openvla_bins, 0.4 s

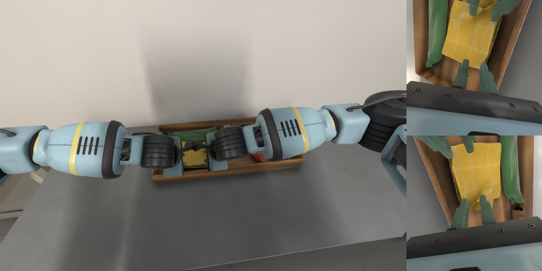R 14 74 555, -24 26 94, -10 -97 24, 22. L -77 85 546, 12 23 97, 10 97 -24, 22. Base. Head -7 45. Camera 510, 0 -71 -70

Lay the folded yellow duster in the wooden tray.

129 120 121 93 132 125 52 126 119 119 94 129 125 51 128 128 128 128 128
